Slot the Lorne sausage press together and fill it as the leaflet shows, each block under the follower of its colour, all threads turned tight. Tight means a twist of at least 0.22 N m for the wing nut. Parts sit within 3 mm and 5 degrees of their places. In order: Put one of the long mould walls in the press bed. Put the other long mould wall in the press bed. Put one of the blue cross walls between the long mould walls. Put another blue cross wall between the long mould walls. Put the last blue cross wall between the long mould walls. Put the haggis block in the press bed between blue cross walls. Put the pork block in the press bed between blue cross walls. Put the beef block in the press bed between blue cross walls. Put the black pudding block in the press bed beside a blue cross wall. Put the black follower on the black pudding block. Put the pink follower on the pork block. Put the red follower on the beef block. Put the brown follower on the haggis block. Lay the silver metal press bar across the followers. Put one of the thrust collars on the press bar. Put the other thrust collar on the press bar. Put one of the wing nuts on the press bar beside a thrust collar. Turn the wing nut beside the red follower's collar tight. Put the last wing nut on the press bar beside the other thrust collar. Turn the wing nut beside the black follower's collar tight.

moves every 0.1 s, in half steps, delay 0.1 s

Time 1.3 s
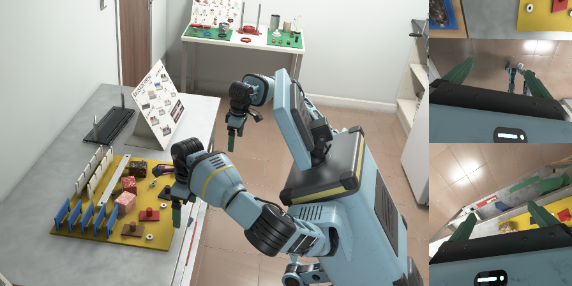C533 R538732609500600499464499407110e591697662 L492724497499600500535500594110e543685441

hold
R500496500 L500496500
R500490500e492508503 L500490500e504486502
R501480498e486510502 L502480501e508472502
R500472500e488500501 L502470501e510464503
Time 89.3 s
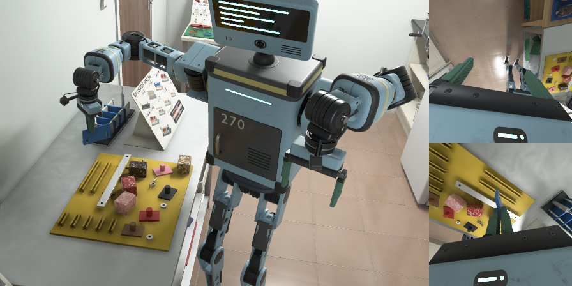C533 R400727612500600499442501582005e434665681 L563662448500600499416500554110e619616500

R476498607500530500500
R477500605503530499500
R477500605502530501500
R477500605502530501500e543486530
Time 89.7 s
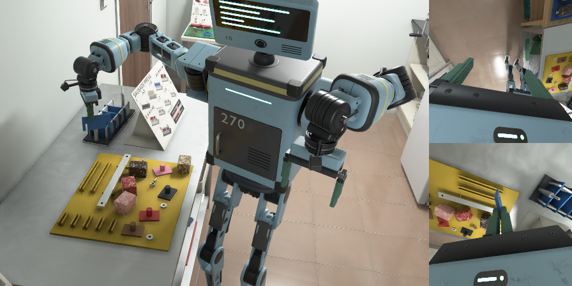C533 R394727635500600499463501593005e445660692 L563662448500600499416500554110e619616500

R477498605500530500500e539494526
R477498605500530500500e534494521
R477498605502530501500e527494518
R478500603502530501500e521498512
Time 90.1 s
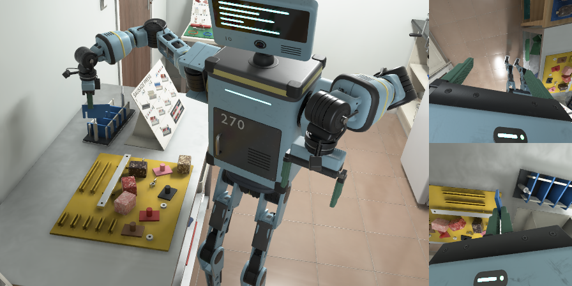C533 R389727658500600499485501599005e454657698 L563661448500600499416500554110e619616500

R478500603500530500500e515500510
R478502603500530500500e508502506
R484506606502530501500e506504505
R491514605502530501500e504508504
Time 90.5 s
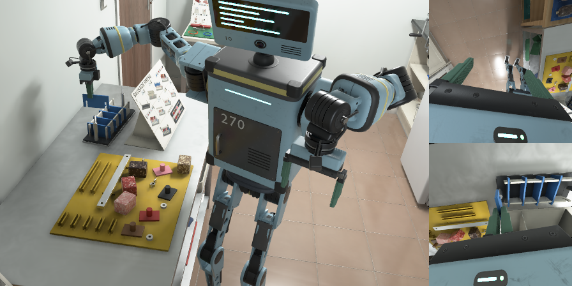C533 R384727681500600499509501600005e458658701 L563661448500600499416500554110e619616500

R499524602502528501500e504512504
R508534597502526501500e505518507
R516544595502524501500
R519548588500522500500
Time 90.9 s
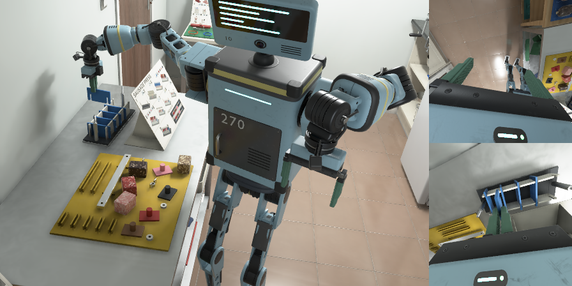C533 R384732704500600500530500595005e459660702 L563662448500600499416500554110e619616500

R517540569500518500500
R513528546502512501500
R508514524
R503502508500502500500
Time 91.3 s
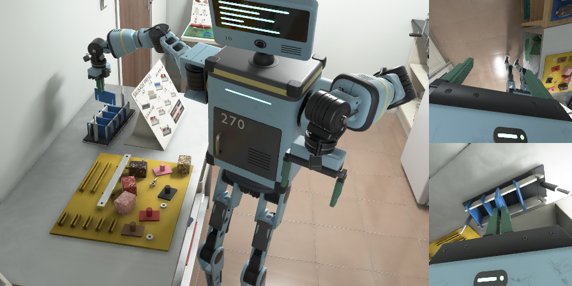C533 R387741720500600500543501590005e459665703 L563662448500600499416500554110e619616500

hold
hold
B499500500
B494500503
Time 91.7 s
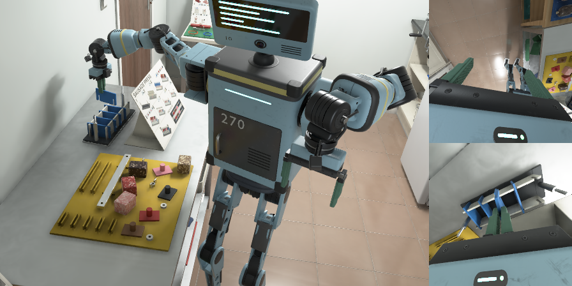C533 R387742721500600500544501590005e460665703 L563662448500600499416500554110e619616500

B483500507
B471500512
B460500516
B451499520
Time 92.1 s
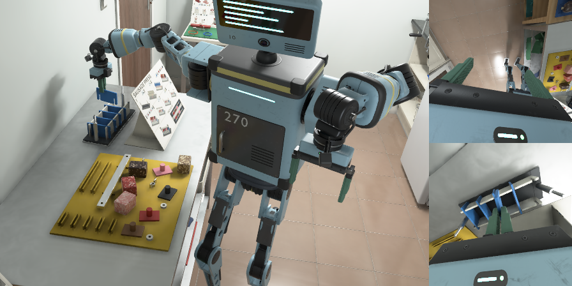C533 R389741723500600500541500591005e461665706 L571662455500600499414500552110e625616507

B444499523
B439499526
B436499527
B436499526
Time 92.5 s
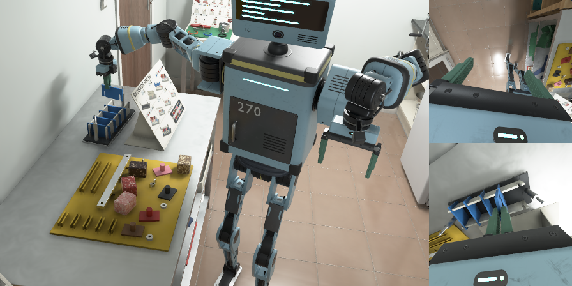C533 R393741733500600500534500594005e466665720 L595662479500600499411500545110e643616533

B439499525
B444499524
B450499521
B459500517
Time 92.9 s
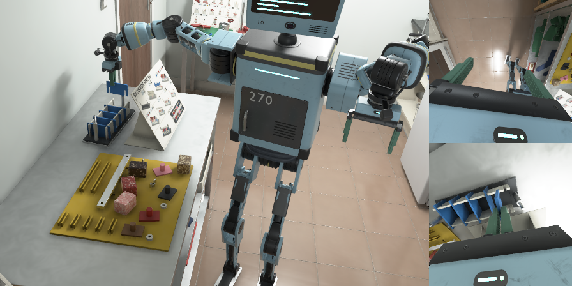C533 R397742744500600499527501596005e470665737 L618661506500600499408500538110e662616564

B469500513
B480500509
B491500504
hold
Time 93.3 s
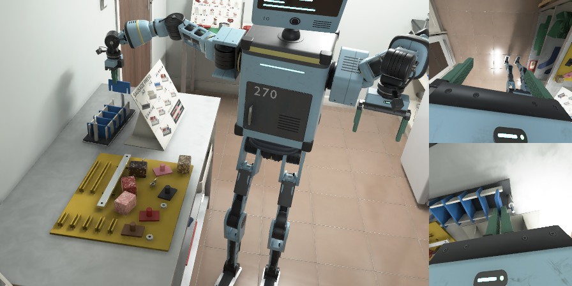C533 R398742749500600499524501597005e472665746 L628661519500600499406500535110e671616581

hold
R499500497
hold
hold
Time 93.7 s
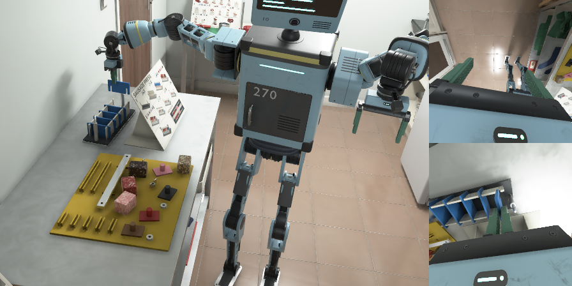C533 R398742748500600500524500597005e472665745 L627662518500600499406500535110e671616581

hold
hold
R501516498
R501534498
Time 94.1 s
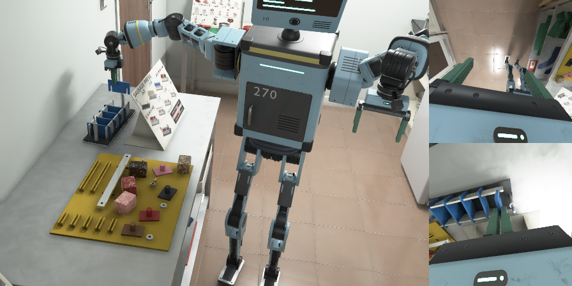C533 R398742748500600500524501597005e472665746 L627662518500600499406500535110e671616581

R501540498498500499500
R501538498
R501528498
R499518497
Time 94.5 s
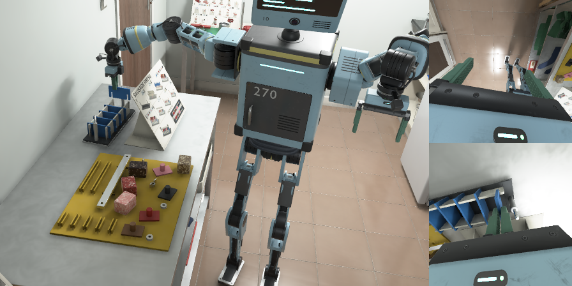C533 R398751748500600499524501597005e471669745 L627662518500600499406500535110e671616581

R500518500
R500522500
R500534500
R500546500
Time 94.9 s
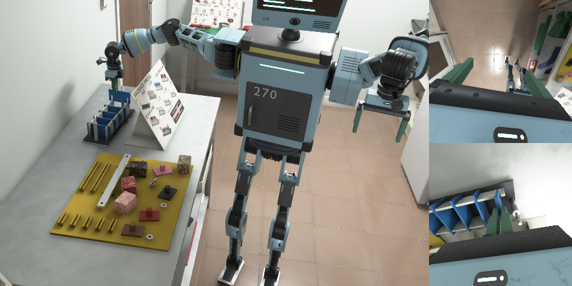C533 R398755747500600499524501597005e470671744 L627662518500600499406500535110e671616581

R500550500
R500546500
R502538501e498528495
R500526500
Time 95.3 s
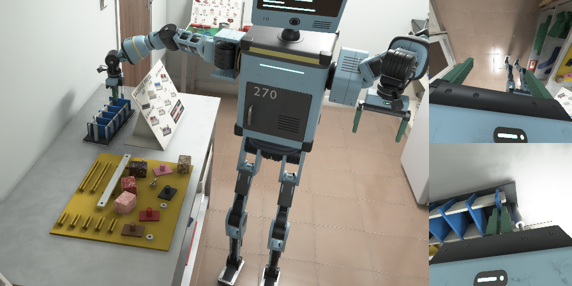C533 R398766747500600499524501597005e467677741 L627662518500600499406500535110e671616581

R500514500
R500504500
hold
hold
R500500500500500500511
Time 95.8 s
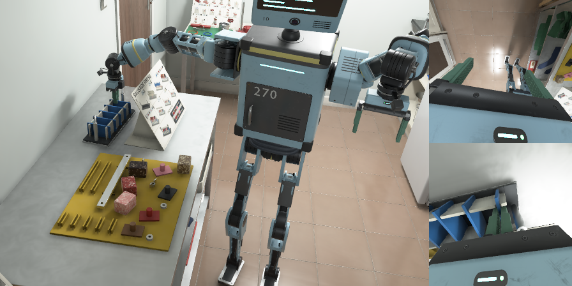C533 R398769747500600499524501597005e467680741 L627662518500600499406500535110e671616581

hold
hold
hold
R500486500
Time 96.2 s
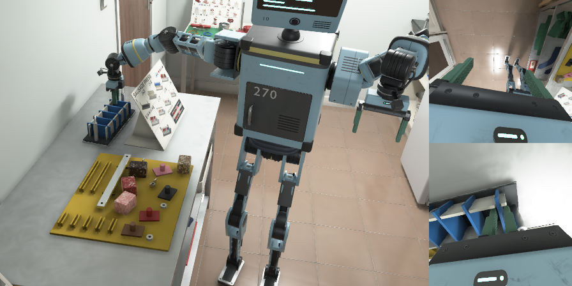C533 R398769747500600499524501597016e467680741 L627662518500600499406500535110e671616581

R500462500
R502444501
R500438500
R500436500
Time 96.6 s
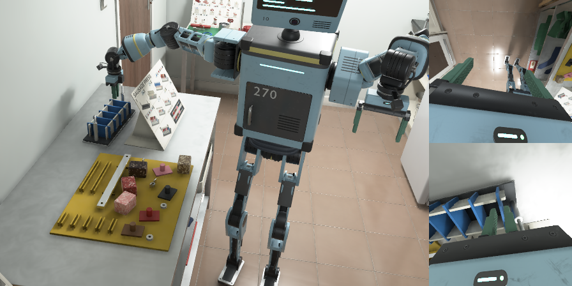C533 R398759748500600499524501597016e469675743 L627662518500600499406500535110e671616581

R498438499
R499442493500498500500
R499446479500496500500e512478508
R496462454498490499540
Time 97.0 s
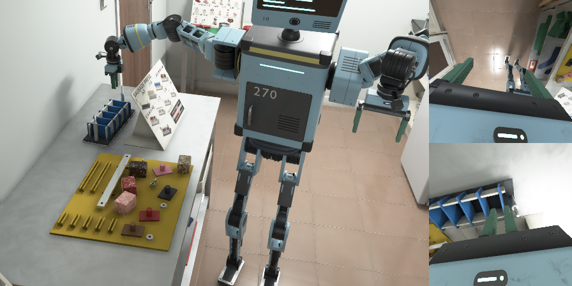C533 R398746746500600499523501597016e471667745 L627662518500600499406500535110e671616581

R493486423498482499540
R491504402500476500540
R490508395500476500540
R490506395500476500530e473504473
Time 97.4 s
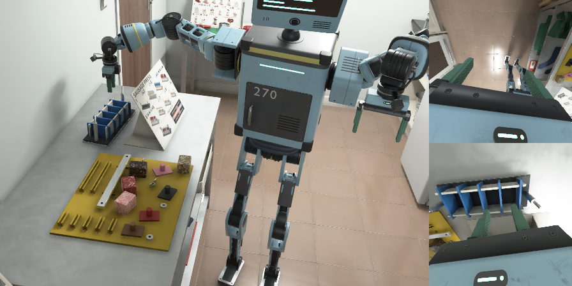C533 R397743729500600499508501600051e470664743 L627662518500600499406500535110e671616581

R492506398500474500500e471508472
R493506396500476500500e469508467
R491506395500476500500e466510461
R496506395500474500500e468510460
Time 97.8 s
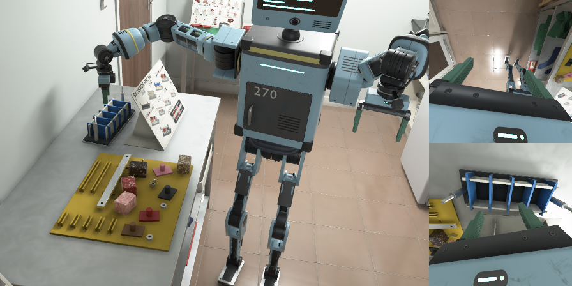C533 R395744706500600499490501599074e463665736 L627661518500600499406500535110e671616582

R507504396500472500500e473508464
R522504402500470500500e477506469
R535502406500468500500e485506477
R549502410500468500500
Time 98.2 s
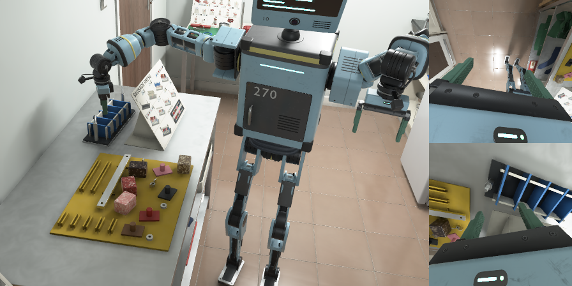C533 R398745683500600500468500595074e457666728 L627662518500600499406500535110e671616581

R559500413498468499500
R564500420498466499500
R566502421500466500500
R565502418500466500500 L500500500
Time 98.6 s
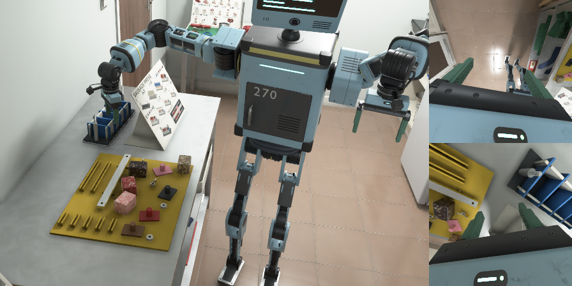C533 R411745665500600500445500583074e455667725 L627661518500600499406500535110e671616581

R565502418501466498500
R569502423501466498500
R577508431500468500500
R584514443498468499500
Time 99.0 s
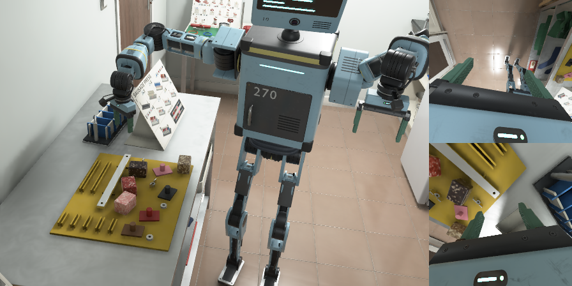C533 R427745647500600500425500566074e451669718 L627662518500600499406500535110e671616581

R590520458498470499500
R593524470500474500500
R597528481500476500500
R598530486500476500500
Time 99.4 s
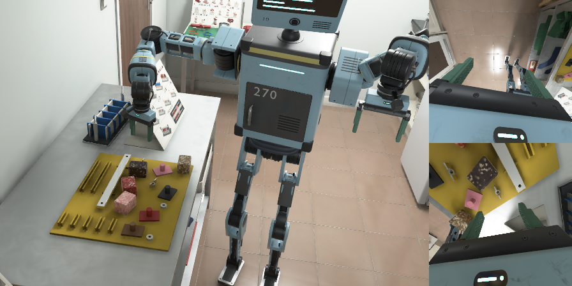C533 R447750639500600500412500548074e449671712 L627661518500600499406500535110e671616581

R599532489499476497500
R597532488499476497500
R597530488500476500500
R597530488500478500500
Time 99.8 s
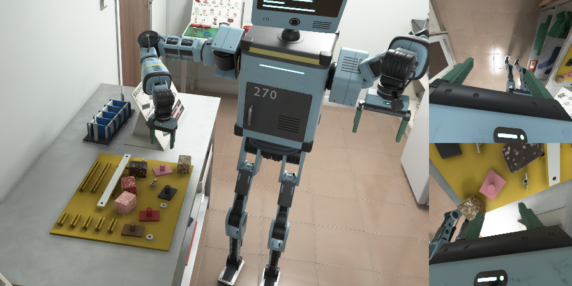C533 R469757636500600500405500531074e446674706 L627661518500600499406500535110e671616581

R597530488500478500500e490532435
R586526489500480500500e493528434
R564518492498484499500
R541514498501490498500
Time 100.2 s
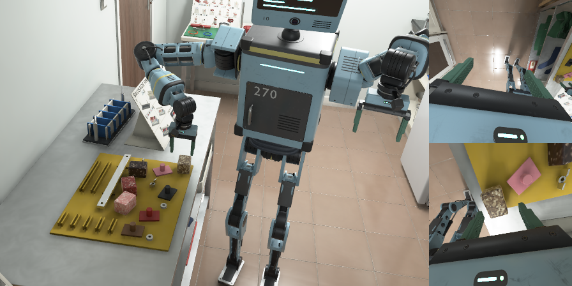C533 R489763634500600500401500515074e444681692 L627661518500600499406500535110e671616582

R516506499
hold
hold
hold
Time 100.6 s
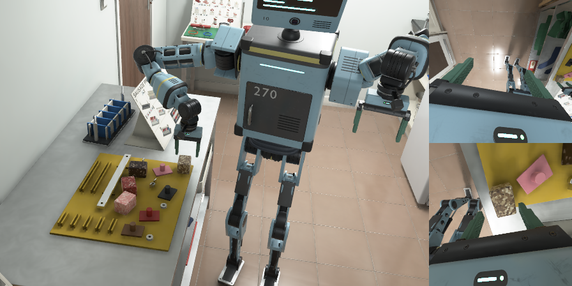C533 R492764633500600500401500513074e444684688 L627661518500600499406500535110e671616581

R490516497498496499500
R482532496498492499500
R487538498
R496534500
